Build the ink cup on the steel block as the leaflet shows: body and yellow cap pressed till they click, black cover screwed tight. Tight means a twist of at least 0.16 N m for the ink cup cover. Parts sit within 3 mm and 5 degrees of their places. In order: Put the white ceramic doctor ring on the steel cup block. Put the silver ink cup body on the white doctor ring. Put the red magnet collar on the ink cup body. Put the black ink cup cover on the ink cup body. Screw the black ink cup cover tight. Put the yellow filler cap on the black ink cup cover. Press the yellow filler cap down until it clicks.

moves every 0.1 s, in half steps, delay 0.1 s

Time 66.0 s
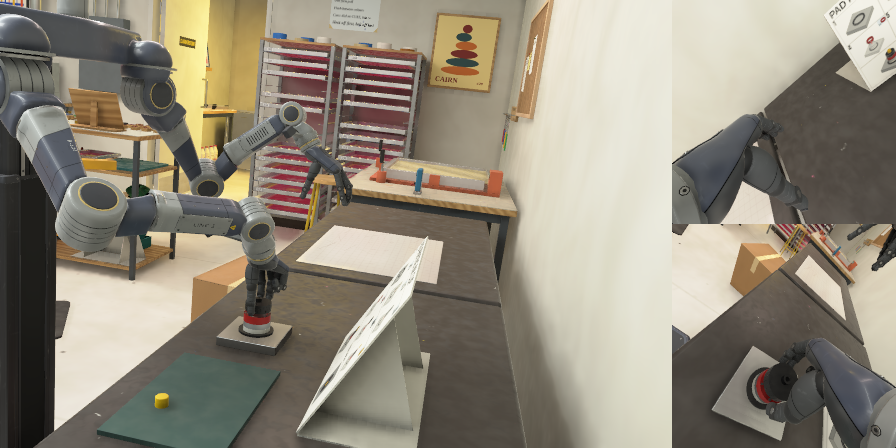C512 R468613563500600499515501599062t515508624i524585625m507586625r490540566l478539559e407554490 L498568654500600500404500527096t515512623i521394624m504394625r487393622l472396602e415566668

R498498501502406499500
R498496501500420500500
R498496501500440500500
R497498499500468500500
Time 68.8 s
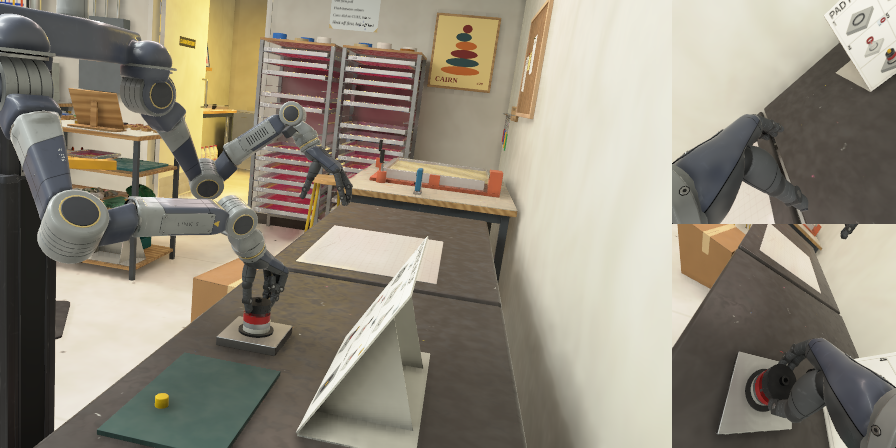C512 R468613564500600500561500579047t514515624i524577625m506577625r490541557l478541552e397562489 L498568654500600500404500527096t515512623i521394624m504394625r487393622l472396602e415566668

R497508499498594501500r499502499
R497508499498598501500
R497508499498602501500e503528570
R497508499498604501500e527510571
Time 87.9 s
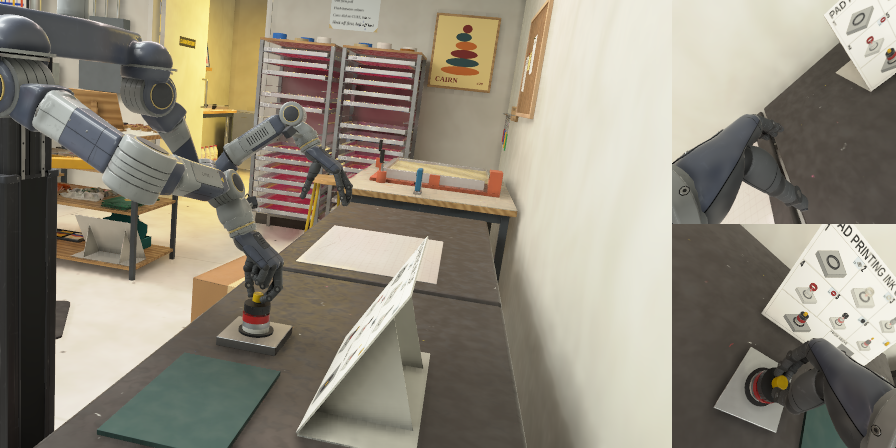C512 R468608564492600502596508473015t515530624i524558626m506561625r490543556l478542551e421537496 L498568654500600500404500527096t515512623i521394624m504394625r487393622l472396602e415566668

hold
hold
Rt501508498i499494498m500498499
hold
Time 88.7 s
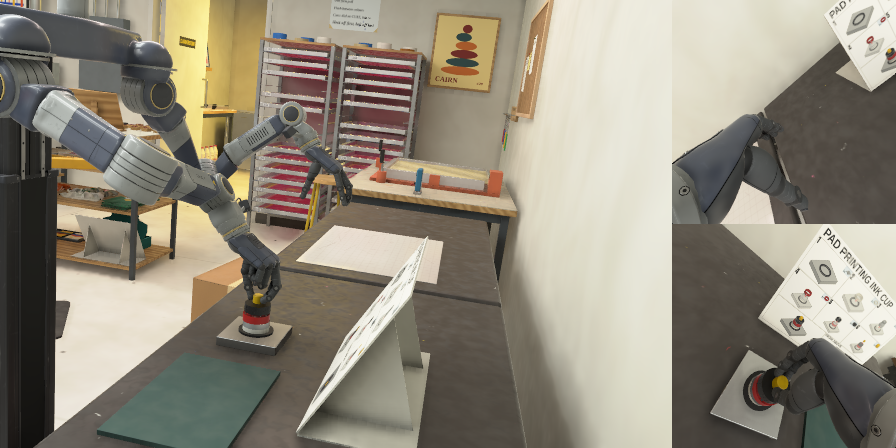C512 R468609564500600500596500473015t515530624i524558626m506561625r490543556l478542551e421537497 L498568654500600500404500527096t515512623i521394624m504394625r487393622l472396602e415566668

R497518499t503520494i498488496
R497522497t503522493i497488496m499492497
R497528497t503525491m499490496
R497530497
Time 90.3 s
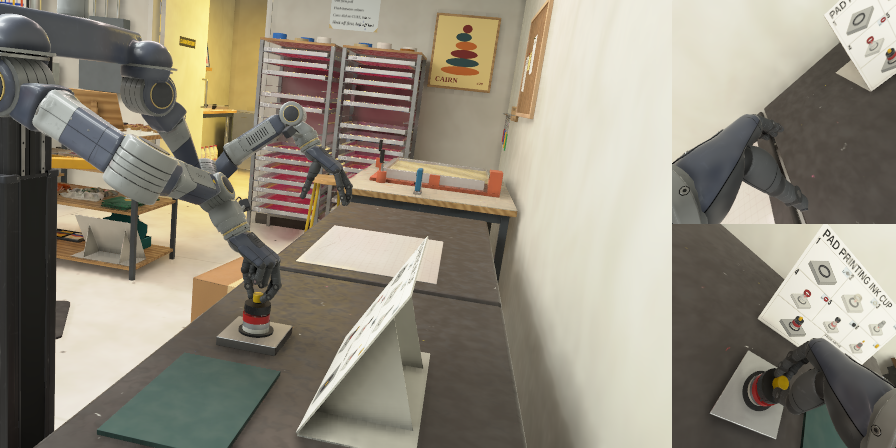C512 R468608564500600500596500473014t514531624i524558626m505560625r490543556l478542551e421537497 L498568654500600500404500527096t515512623i521394624m504394625r487393622l472396602e415566668

R497474499t502513497i499492498m501494498
R497476499t502512497i499493498m501495498
R499486498t502511497
R499494498i498494497m500495498
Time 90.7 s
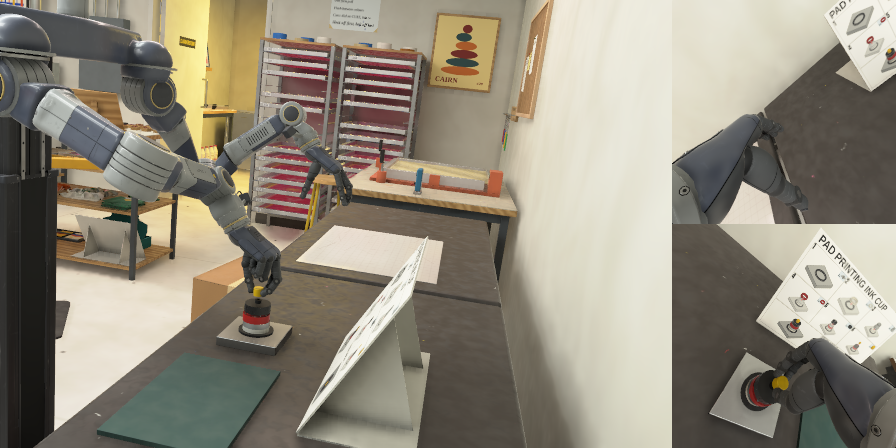C512 R468604564500600500596500473014t514530624i524557626m506560625r490543556l478542551e422535496 L498568654500600500404500527096t515512623i521394624m504394625r487393622l472396602e415566668

hold
Rt501511497m500496498
Rt501510497i499494498
R497500499501500502500
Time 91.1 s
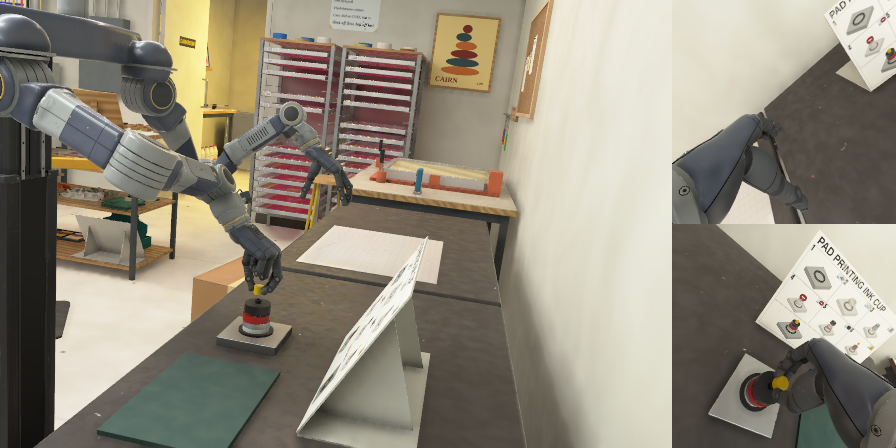C512 R468603563500600500596500473014t514530624i524557625m506560625r490543556l478542551e422535496 L498568654500600500404500527096t515512623i521394624m504394625r487393622l472396602e415566668

R504502498504500516500i499495499
R510506498508500529500e503494501
R512510497510500535500i498494498e504496505
R509514496511500532500i498494498e503502507
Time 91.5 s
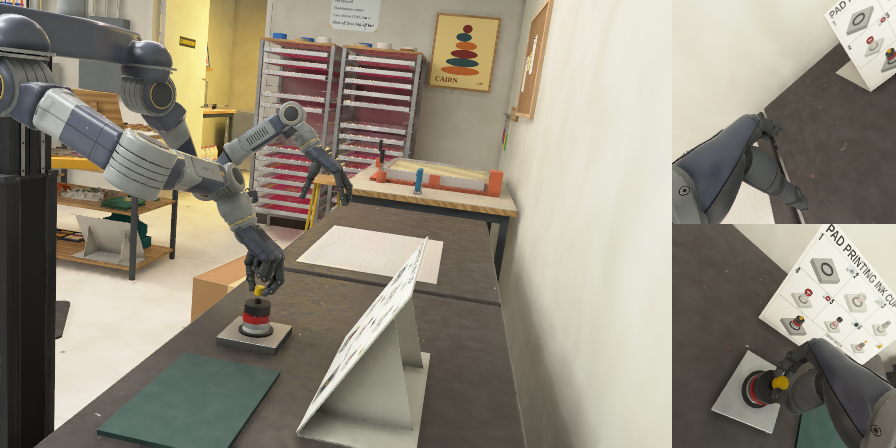C512 R469604563488599502596512473015t514530624i525558626m506561625r490543556l478542551e422534496 L498568654500600500404500527096t515512623i521394624m504394625r487393622l472396602e415566668

R505510496508500520500
R497506499503500507500
R494502500
R492500501
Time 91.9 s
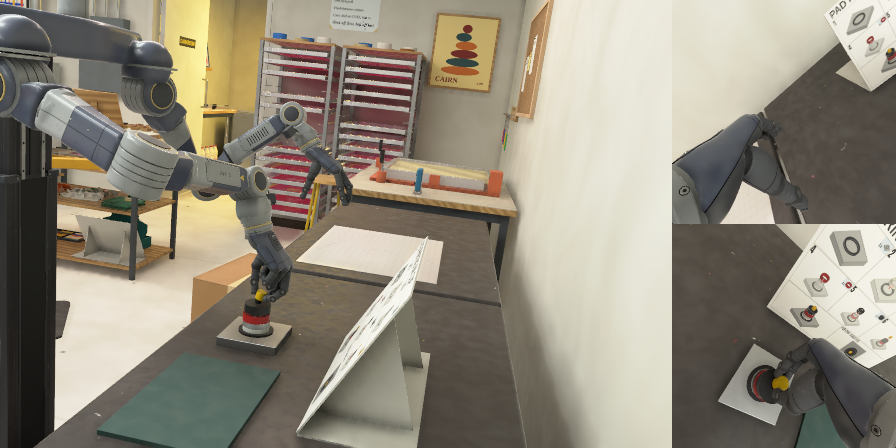C512 R470607563472596508592529474015t514530624i524557626m506561625r490543556l478542551e422535497 L498568654500600500404500527096t515512623i521394624m504394625r487393622l472396602e415566668

R492500501499500498500
R491500499498500494500
R491500499497500486500
R489502500495500478500
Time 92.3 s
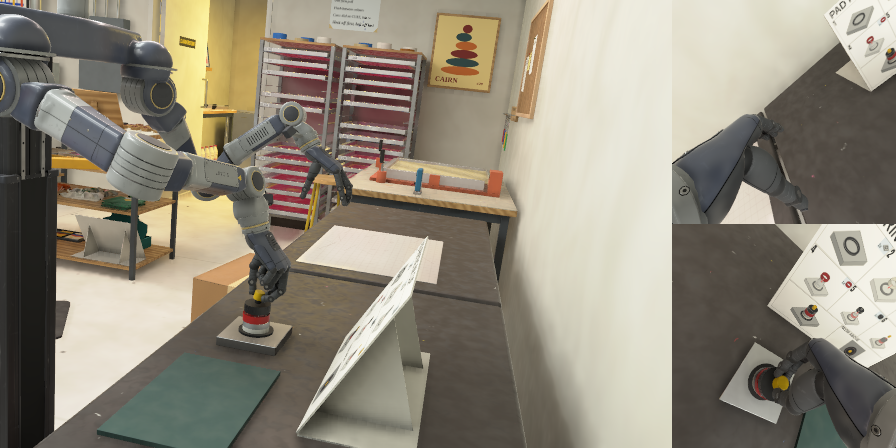C512 R469607564474596507593527474015t514530624i524558626m506561625r490543556l478542551e422535497 L498568654500600500404500527096t515512623i521394624m504394625r487393622l472396602e415566668

R489504500493500473500
R490504502493500473500t502512497m499494498e502502504
R492504501493500477500t503513497i499493498
R496502500495500483500t502511497
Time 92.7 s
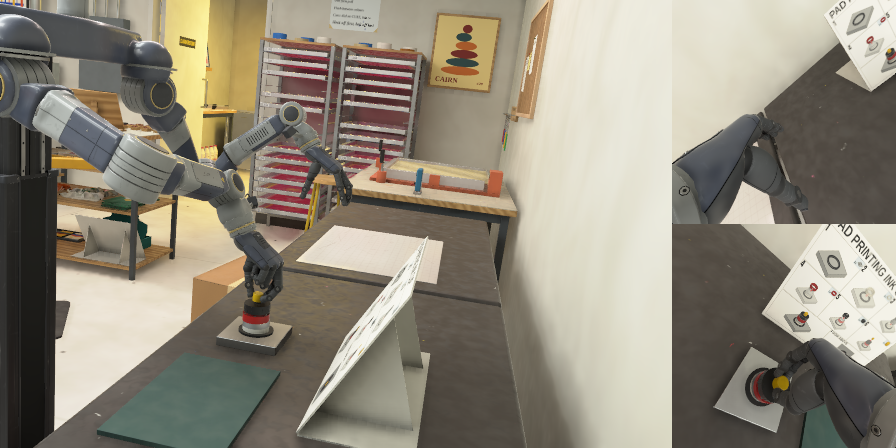C512 R468608564492600502596508473014t514530624i524558626m506561625r490543556l478542551e421536497 L498568654500600500404500527096t515512623i521394624m504394625r487393622l472396602e415566668

Rt502509498i499494498m500495498
hold
hold
R497504499t502515496i498492497m500493497r500500501l500499501
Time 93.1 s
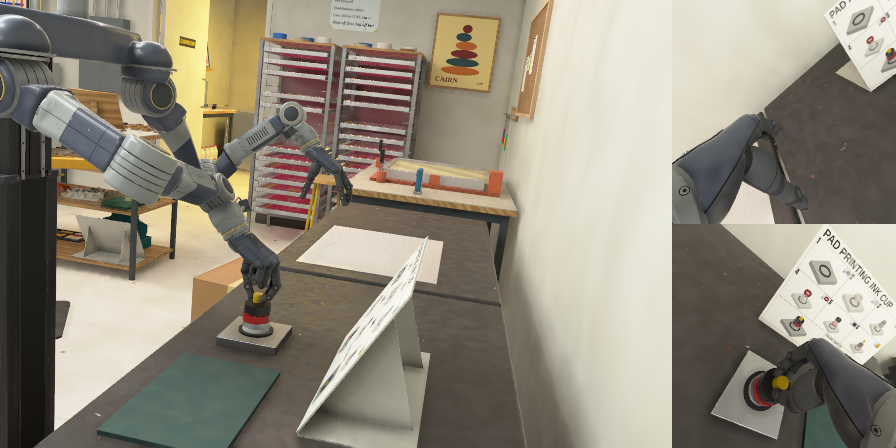C512 R468608564500600500596500473014t515530624i525558626m506560625r490543556l478542551e421537497 L498568654500600500404500527096t515512623i521394624m504394625r487393622l472396602e415566668

R497508499t503522493i497488496m500490496
R497516499i497488495
R497524499t503523492i497488495m500489495r500500499l501500500
R497530499t503527490i497487495m500488495
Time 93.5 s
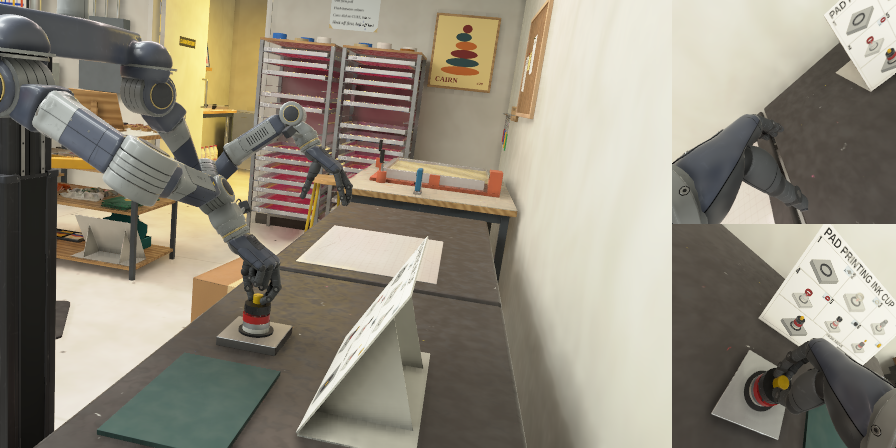C512 R468609564500600500596500473013t514530624i524556626m506560624r490543557l478541552e421537497 L497568654500600500404500527096t515512623i521394624m504394625r487393622l472396602e415566668

R497538497t504529488i497486494m499487494
R497540497498500501500t504531487
R497538497
R497526497m500487494e501504508
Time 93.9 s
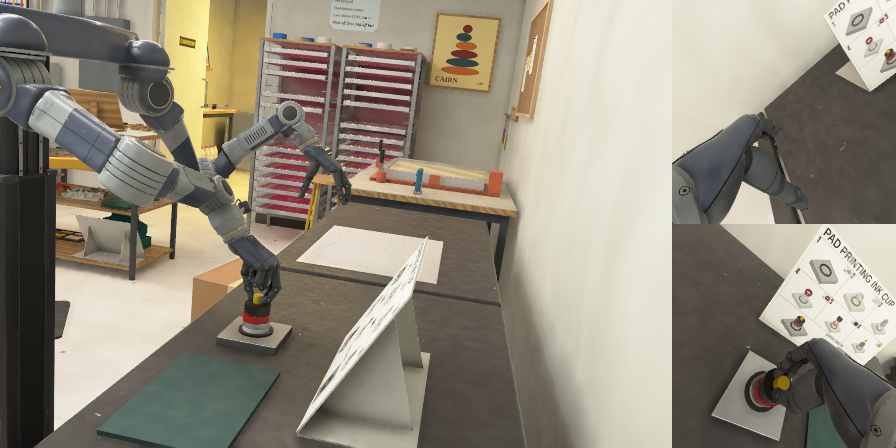C512 R468609564501600501596500473012t514530624i525555625m505559624r490543556l478541551e421538497 L497568654500600500404500527096t515512623i521394624m504394625r487393622l472396602e415566668

R497514497e502500506
R497502497e503496501
R495492498
R495490498
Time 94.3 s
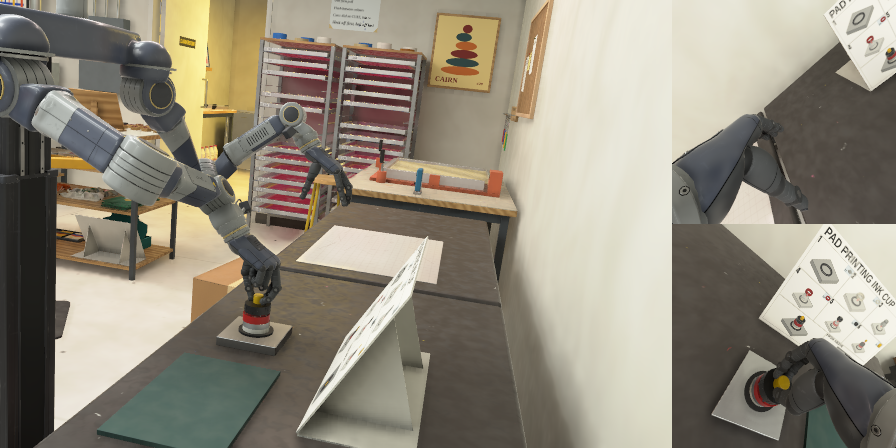C512 R468609564500600500596500473011t514531624i525555625m505559624r490543556l478541551e421537497 L498568654500600500404500527096t515512623i521394624m504394625r487393622l472396602e415566668

R497490499t505527490i496488495m501488494l500501499
Rt504521493i496490496m501490495
R497496499
hold
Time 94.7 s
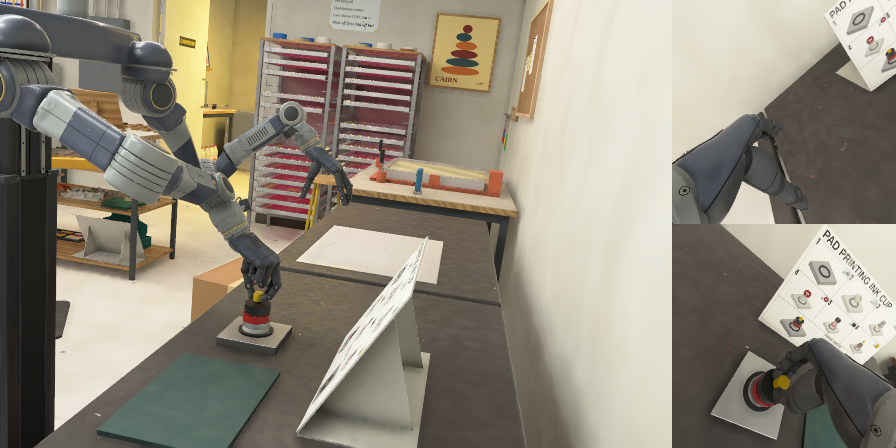C512 R468608564500600500596500473012t514531624i525555625m506560625r490543556l478542551e422536497 L498568654500600500404500527096t515512623i521394624m504394625r487393622l472396602e415566668

hold
R497488499t504520493i497491496m499491496
R497478499t504517495i498492497m499492497
R497480499t504515496i498493497m499493497
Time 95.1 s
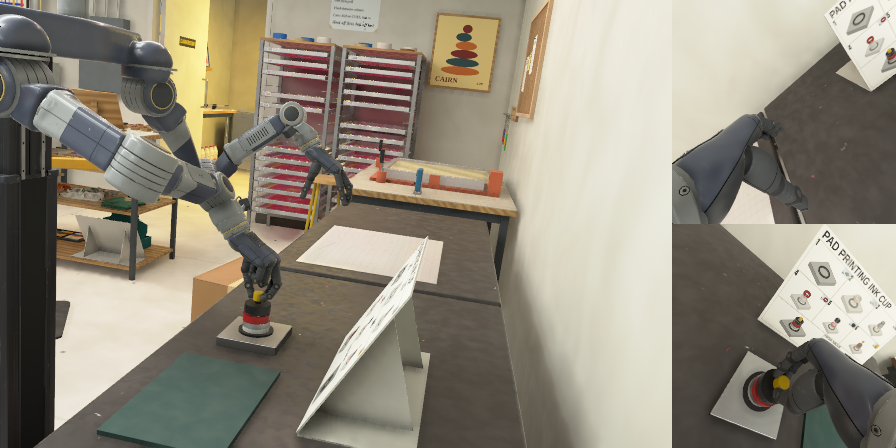C512 R468607564500600500596500473013t513531624i524556625m506560625r490543556l478542550e422536497 L498568654500600500404500527096t515512623i521394624m504394625r487393622l472396602e415566668

R497488499t503513497i499493498m500493498
Rt502512497m500494498
Rt502511497i498493498
Rm500495498
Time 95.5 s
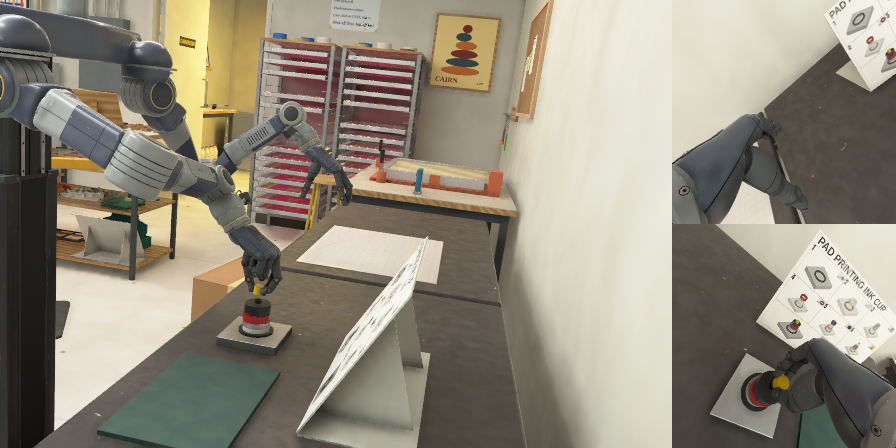C512 R468604564500600500596500473013t515530624i525557626m506560625r490543556l478542550e422535497 L498568654500600500404500527096t515512623i521394624m504394625r487393622l472396602e415566668

Rt501510498i498494498
R499500498501500502500
R505502496504500516500
R510506494508500529500
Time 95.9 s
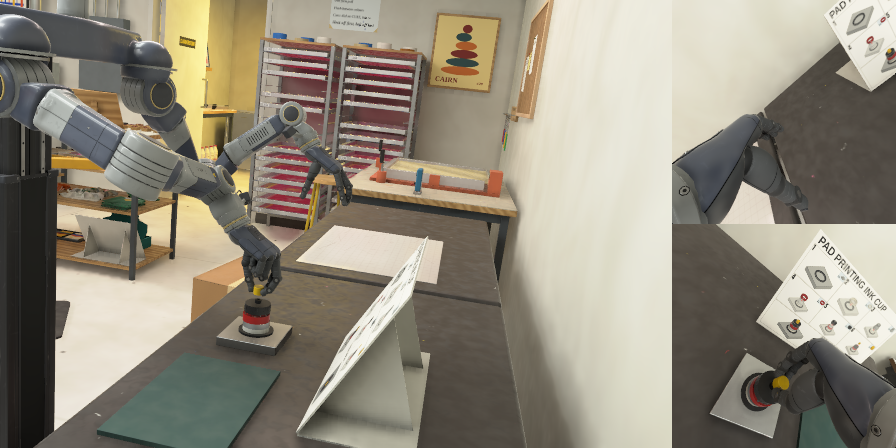C512 R468604564499600500596501473014t515530625i524557626m505560625r490543556l478542550e422535497 L498568654500600500404500527096t515512623i521394624m504394625r487393622l472396602e415566668

R513510495510500535500t501511497e503494503
R509512496512500534500
R504510498506500521500
R497506499t501510497
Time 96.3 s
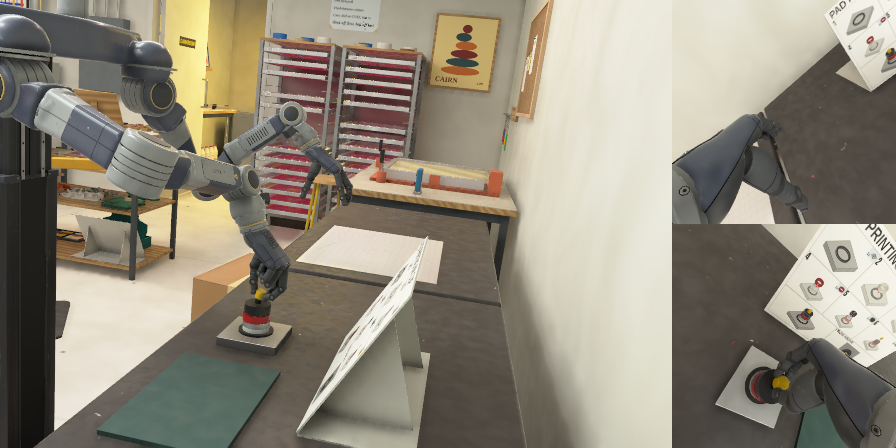C512 R470606563475597507593525474014t515530625i524557626m505560625r490543556l478542550e422534497 L498568654500600500404500527096t515512623i521394624m504394625r487393622l472396602e415566668

R494502500
R491500499i499495498
R491500499
R492500501500500496500
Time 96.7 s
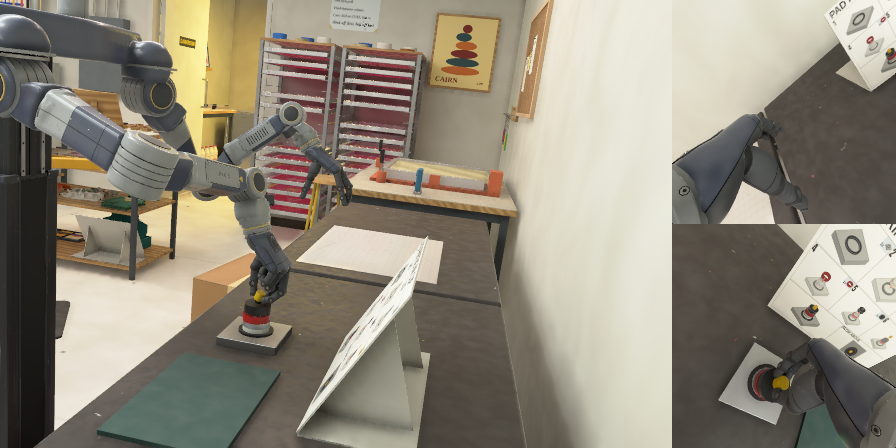C512 R469607563472596507592528474014t515530624i524557626m505560625r490543556l478542550e422535497 L498568654500600500404500527096t515512623i521394624m504394625r487393622l472396602e415566668

R492502501497500486500
R489502500494500479500
R487502501493500473500
R490504502492500471500t500511498i498493498e502502504
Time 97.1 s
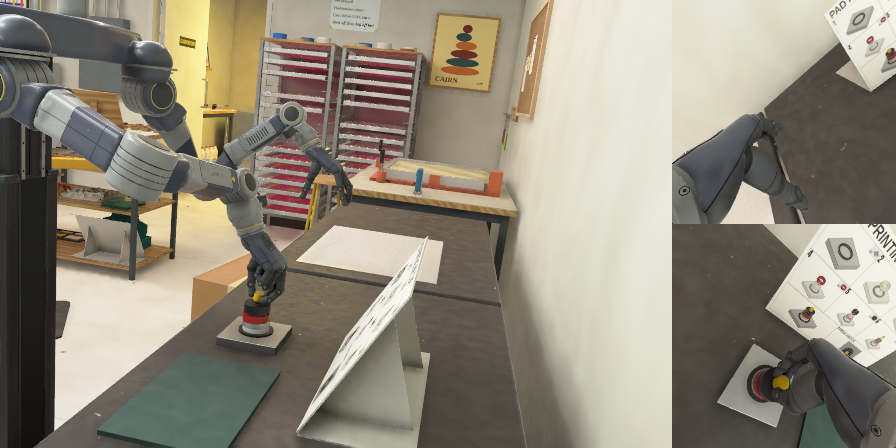C512 R468608564481598505595519474014t515530624i525557626m505560625r490543556l478542550e422536497 L498568654500600500404500527096t515512623i521394624m504394625r487393622l472396602e415566668

R494506500493500477500t500512497m500494497
R497504499496500484500t501513497m500493497
R497502499499500492500t501509498i499495498m500495498
hold
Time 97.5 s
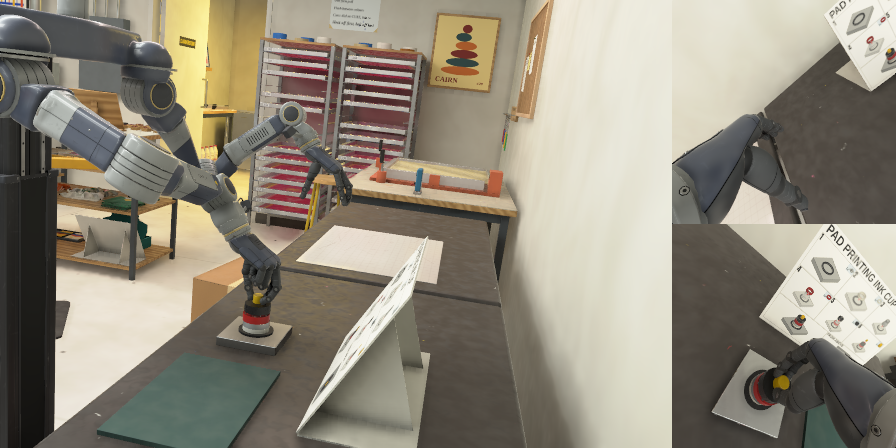C512 R468609564499600500596501473013t514530624i525557626m505561625r490543556l478542550e422536497 L498568654500600500404500527096t515512623i521394624m504394625r487393622l472396602e415566668

hold
Rt501507498i499497499m500496498
Rt500502500i499499500m500499500
Rt500499500i500501500m500501500
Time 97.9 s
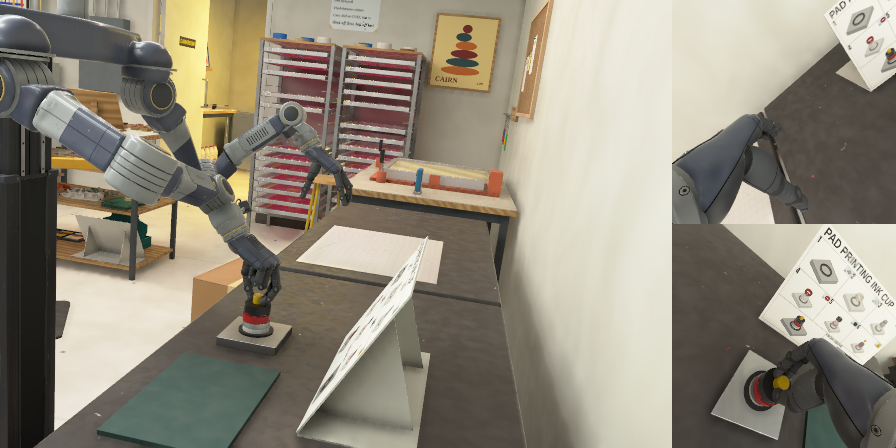C512 R468609564500600500596500473014t513530625i525557625m505561625r490543556l478542550e422537497 L498568654500600500404500527096t515512623i521394624m504394625r487393622l472396602e415566668

Rt500498500i500502500m500502500
Rt500497500i500503500m500504500
Rt500496500i500504500m500504500
Rt501493500i500511500m500507500r500498504l500498503
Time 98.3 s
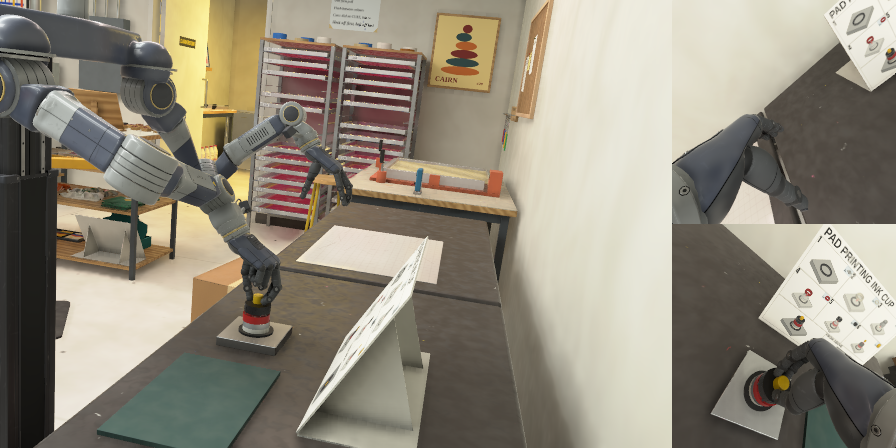C512 R468609564500600500596500473018t513528625i525559626m505563625r490543556l478542550e422537497 L498568654500600500404500527096t515512623i521394624m504394625r487393622l472396602e415566668

Ri499509500m501504500r500499504l501497504
Rt502495499r500498507l500498504
Rt501501500
Rt501503500r500500504l500499505
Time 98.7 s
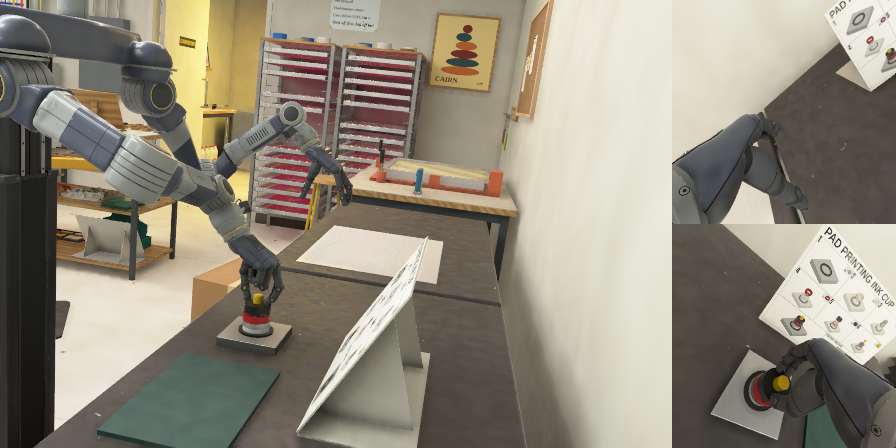C512 R468609564500600500596500473032t514521625i524569626m506568625r490541560l478540554e422537497 L498568654500600500404500527096t515512623i521394624m504394625r487393622l472396602e415566668

Rr500500502
R497498499t500502500r500500502
R497494499
R497490499r500500502
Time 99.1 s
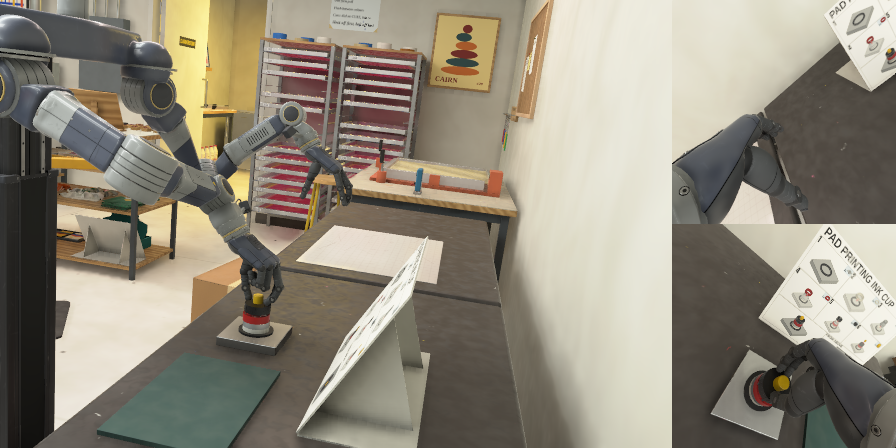C512 R468609564500600500596500473030t515524625i524569626m506568625r490541564l478539559e422537497 L498568654500600500404500527096t515512623i521394624m504394625r487393622l472396602e415566668

R497480499
R499472498
R498476496l501500501
R497488497
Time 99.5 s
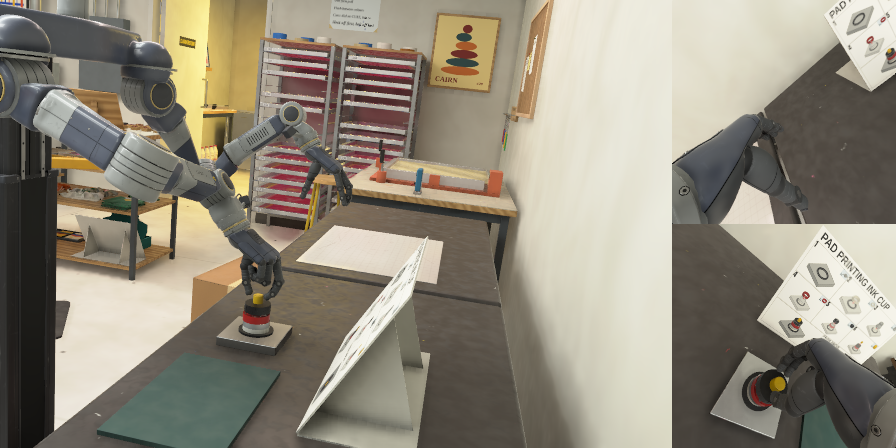C512 R468605564500600500596500473030t515524625i524569626m506568625r490541566l478539559e422535497 L498568654500600500404500527096t515512623i521394624m504394625r487393622l472396602e415566668

R497496499
hold
hold
R497498499t500506500i500494500m500495500
hold
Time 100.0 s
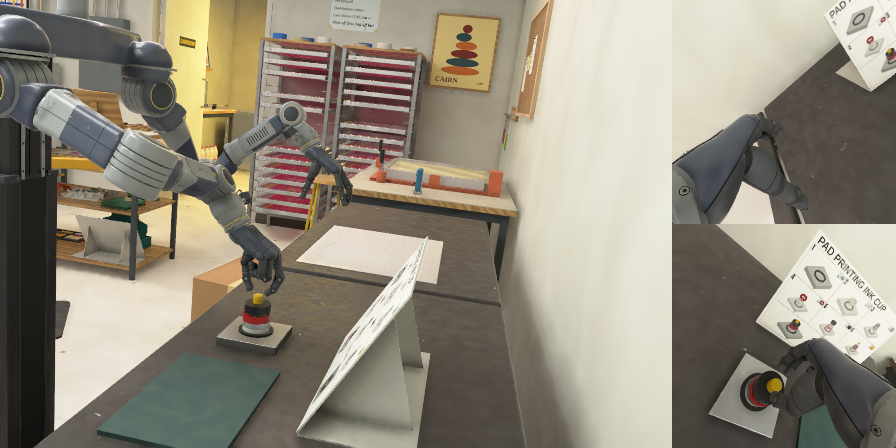C512 R468604564500600500596500473030t515524625i524569626m506568625r490541566l479539560e422535496 L498568654500600500404500527096t515512623i521394624m504394625r487393622l472396602e415566668

Rt500506500i500494500m500495500
Rt500505500i500494500m500495500
Rt500505500i500494500m500495500
Rt500505500i500494500m500495500
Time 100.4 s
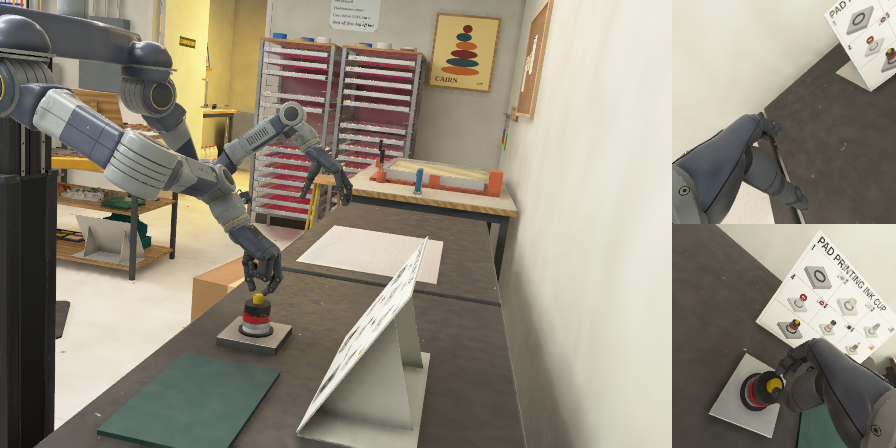C512 R468604564500600500596500473017t515531625i524562626m506563625r490541566l479539560e422535496 L498568654500600500404500527096t515512623i521394624m504394625r487393622l472396602e415566668

Rt500505500i500493500m500495500
Rt500505500i500494500m500495500
Rt500505500i500494500m500495500
Rt500505500m500495500
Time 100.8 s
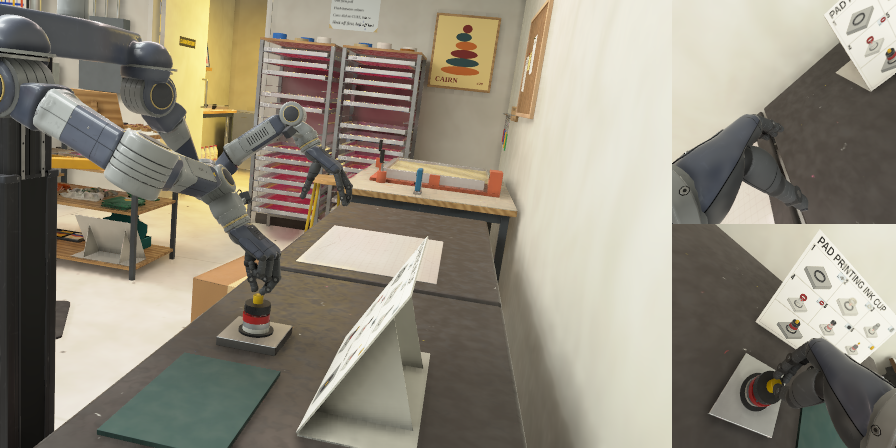C512 R468604564500600500596500473003t515537625i524554626m506556625r490541566l479539560e422535496 L498568654500600500404500527096t515512623i521394624m504394625r487393622l472396602e415566668

Rt500502499m500499499
Rt500508497i499495498m500496498r500500499l500501499
Rt501516494i497492497m499493497r500500497l500500498
Rt502523490i496489495m499489495l501500497
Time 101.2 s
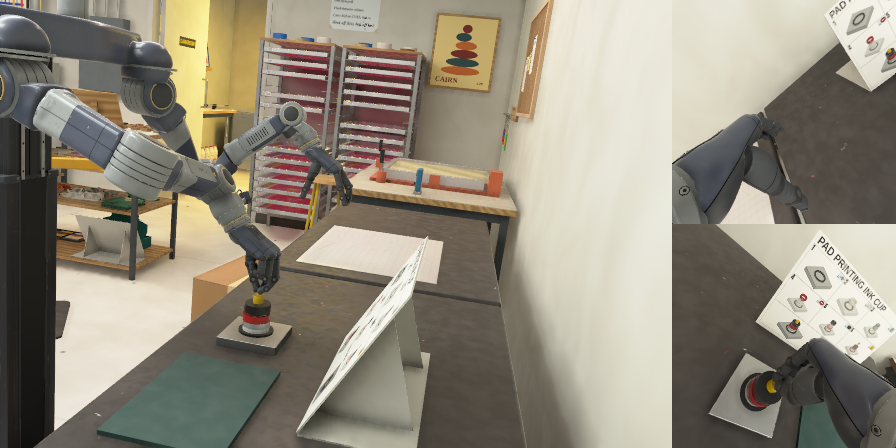C512 R468604564500600500596500473000t515542624i524550625m506552624r490541566l479539559e422535496 L498568654500600500404500527096t515512623i521394624m504394625r487393622l472396602e415566668

Rt502515494i498493497m499493497r500500497l501500497
Rt501505498i500496498m500498499r500500497
Rt500501499i501499499m500501500l500500497
R495500498r500500497
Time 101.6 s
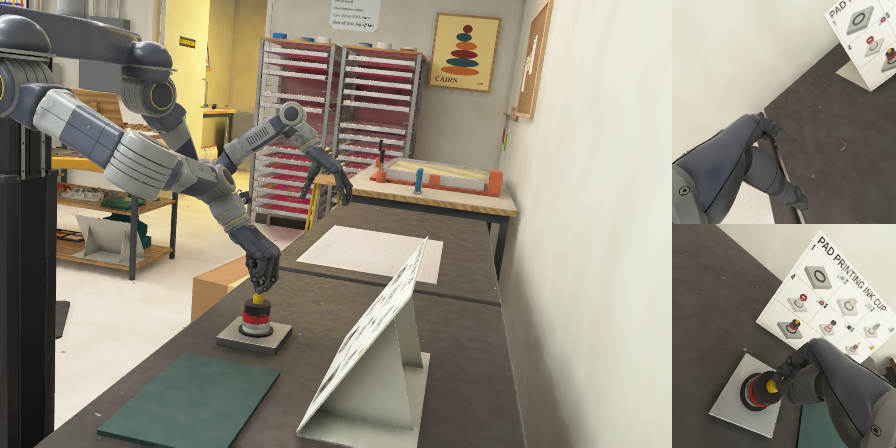C512 R468604564500600500596500473000t515544623i524550625m506550625r490541562l479539556e422535496 L498568654500600500404500527096t515512623i521394624m504394625r487393622l472396602e415566668

R495502498l500501498
R495506498r499501499
R496508500t500502500l500501500e502498504
R497512499
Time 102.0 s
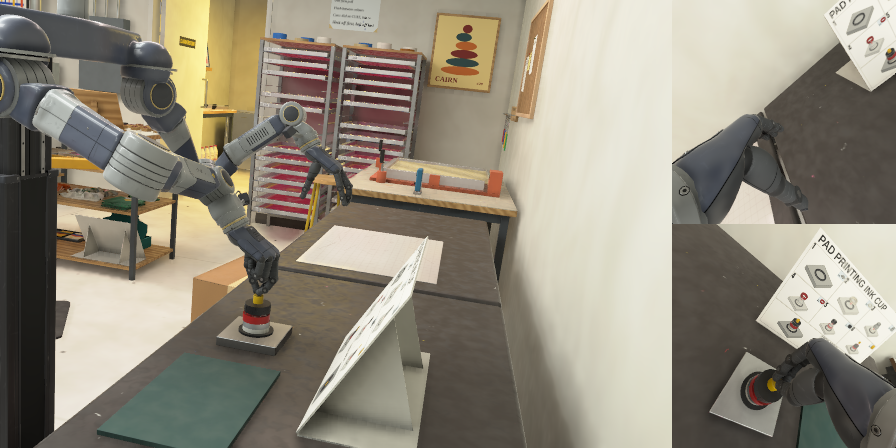C512 R467605563500600500596500473000t515543623i524551625m506552625r490541560l479540554e422535496 L498568654500600500404500527096t515512623i521394624m504394625r487393622l472396602e415566668

R497516499l500500501
R497524497t501506498i499497499m500497499r500500501
R497530497t502515494i497492497m499493497
R497536497t503523490i496489496m499489495r500501498l500501499
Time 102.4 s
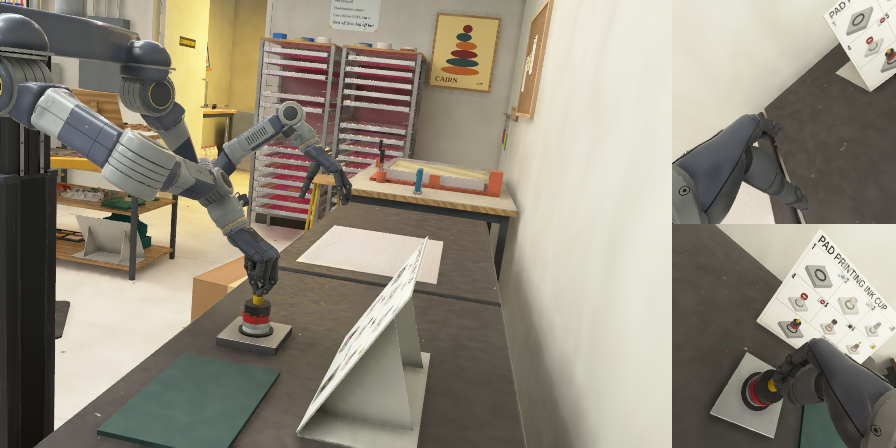C512 R467605564501600500596499473000t515542624i524550625m506551624r490541561l478540555e422535496 L497568654500600500404500527096t515512623i521394624m504394625r487393622l472396602e415566668

R497540497l500501498
R496542495i497489495
R496544495r500501497l500501498
hold
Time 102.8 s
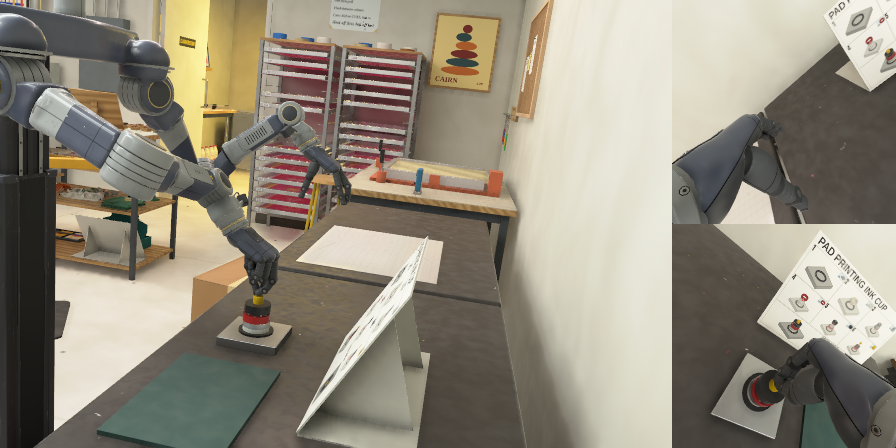C512 R467605564501600501596499474000t513543623i522549625m506550624r490542558l478541553e421536497 L497568654500600500404500527096t515512623i521394624m504394625r487393622l472396602e415566668

hold
R498534494
R498524494l501500499
R498512494e501500502
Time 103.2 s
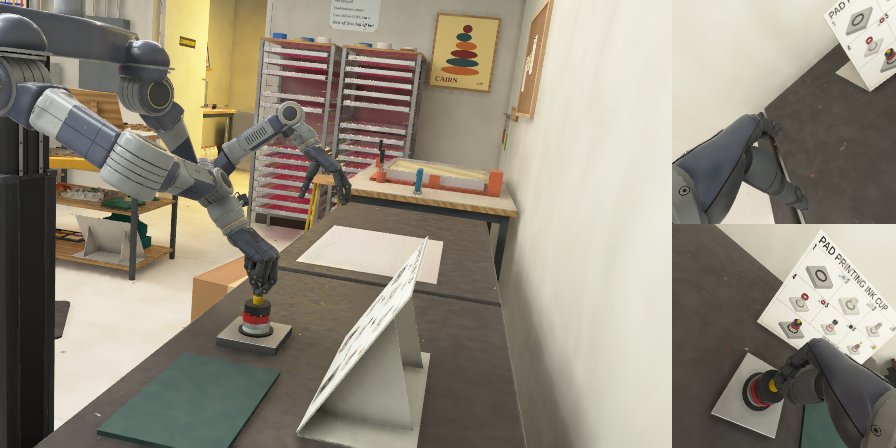C512 R467605564501600501596500474000t513543623i521549625m507550624r490543556l478542551e421536497 L497568654500600500404500527096t515512623i521394624m504394625r487393622l472396602e415566668

R496502495e503494501
R498494496
R498490496
hold
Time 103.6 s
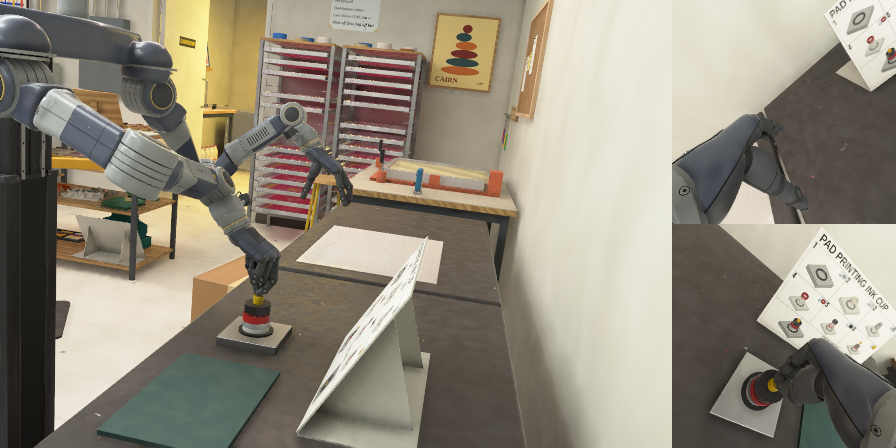C512 R468605564499600500596501473000t514544623i522550625m507550625r490543556l478542551e422535496 L498568654500600500404500527096t515512623i521394624m504394625r487393622l472396602e415566668

R497494499
hold
hold
Rt504521490m499491494
R497500499t503511495i500496498m499498497r500499502l500499501
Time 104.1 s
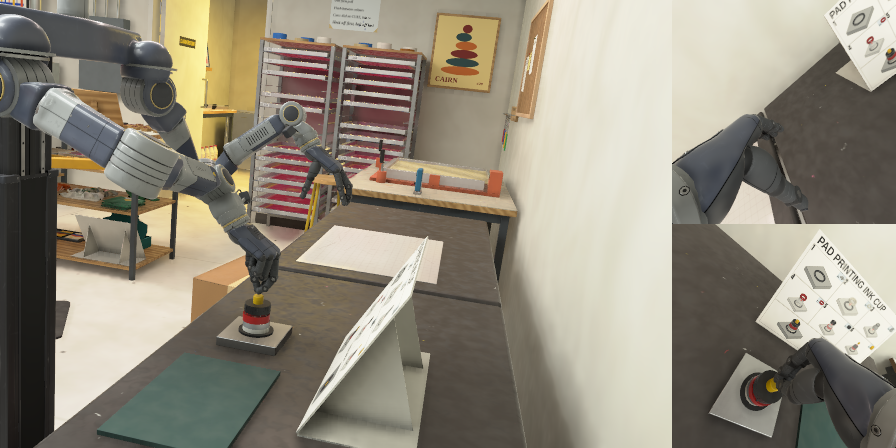C512 R468604563500600500596500473000t514544623i522550625m507550625r490543556l478542551e422534496 L498568654500600500404500527096t515512623i521394624m504394625r487393622l472396602e415566668

Rt501493500i503513502m500510500r500497504l501498505
Rt501479501i502519501m499519501r500498506l500499506
Rt501478502m499519502l501498507
Rt500483501i500512499m499513501r500500503
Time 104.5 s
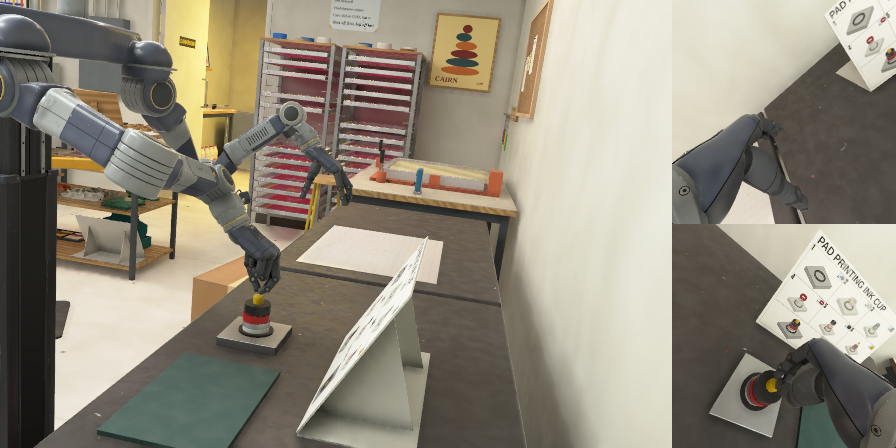C512 R468604563500600500596500473006t515539623i524560626m507559624r490540560l479540555e422534496 L498568654500600500404500527096t515512623i521394624m504394625r487393622l472396602e415566668

Rr500500502
Rt499499500i500502500m500501500r500500502l500500501
Rr500500502
Rr500500502
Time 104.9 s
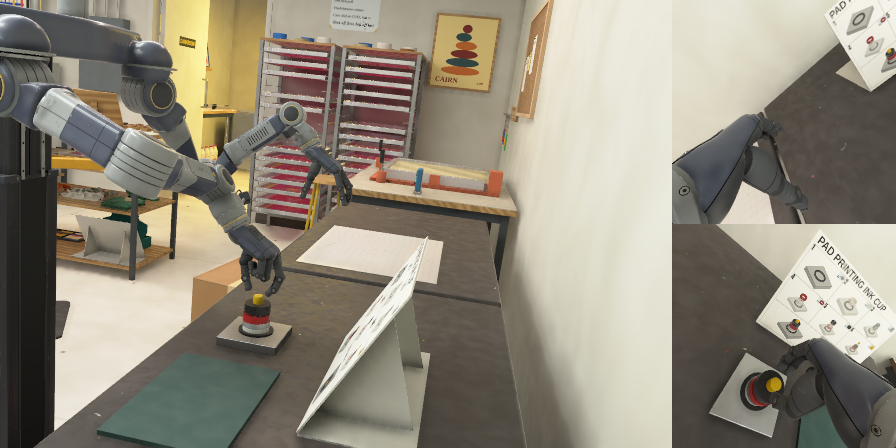C512 R468604563500600500596500473034t515523624i524571626m506571626r490540564l479539559e422534496 L498568654500600500404500527096t515512623i521394624m504394625r487393622l472396602e415566668

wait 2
R497504499
R497508499
R499516498
R499522498
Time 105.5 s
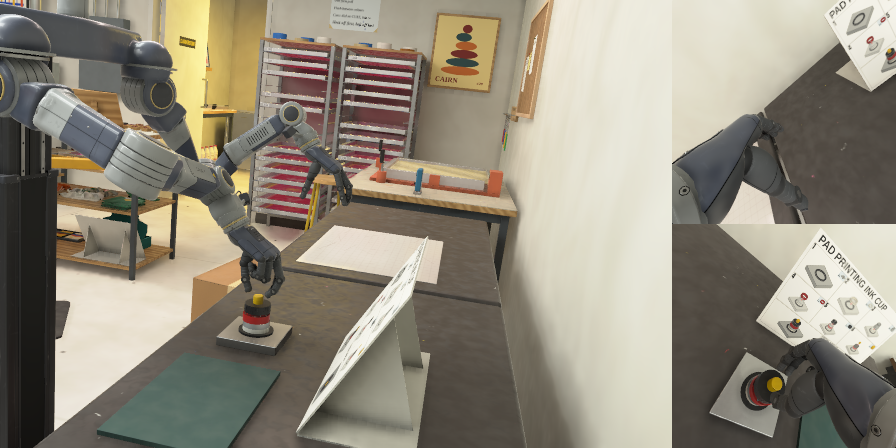C512 R468605564500600500596500473033t515523624i524571626m506571626r490540566l479539559e422535496 L498568654500600500404500527096t515512623i521394624m504394625r487393622l472396602e415566668

R497518499
R498508501
hold
hold
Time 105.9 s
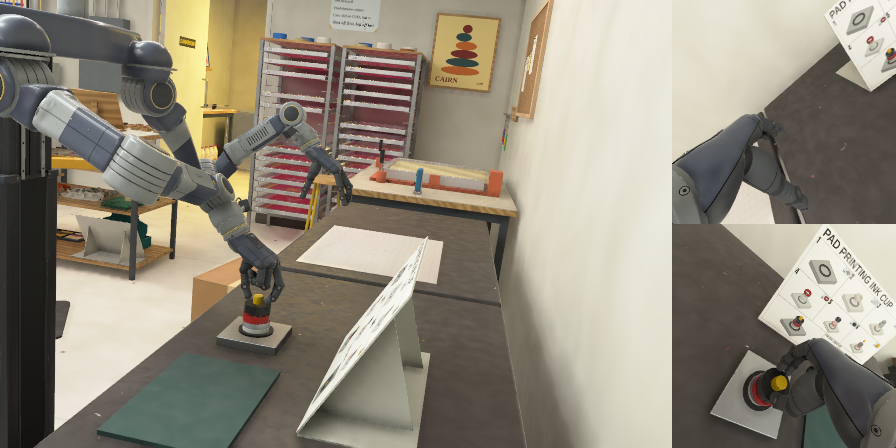C512 R468608564500600500596500473033t515523624i524571626m506571626r490540566l479539559e421537497 L498568654500600500404500527096t515512623i521394624m504394625r487393622l472396602e415566668

hold
Rt500505500i500493500m500494500
hold
Rt500505500i500492500m500494500
Rt500505500i500492500m500494500
